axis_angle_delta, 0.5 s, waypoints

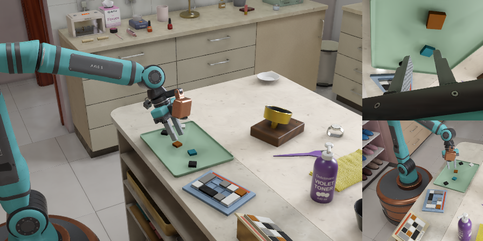R 534 -300 72, 13 -42 -90, 95 31 -1, 35. Camera -371 -1311 849, 60 65 -47, 73 -69 -3

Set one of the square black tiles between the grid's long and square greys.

position: 4.8 11.5 -1.9; rotation: 0.07 -0.01 1.00 8.0
